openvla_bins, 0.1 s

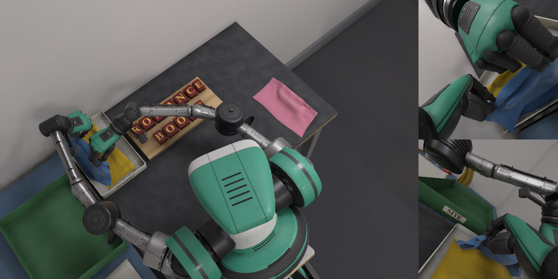R -382 77 1567, -29 65 70, -72 33 -60, 0, tips 16 44 124, 23 61 124, 6 55 126, -10 43 56, -22 42 51. L -469 -21 1618, -33 30 89, -77 46 -44, 0, tips 15 -34 124, 25 -46 124, 3 -44 123, -10 -43 56, -22 -42 51. Base. Camera 1520, -4 -44 -90

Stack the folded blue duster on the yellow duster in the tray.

131 127 132 127 126 129 0 128 128 128 128 128 128 128 128 128 128 128 128 128 128 128 131 128 133 127 128 130 0 128 128 128 128 128 128 128 128 128 128 128 128 128 128 128 128 128 128
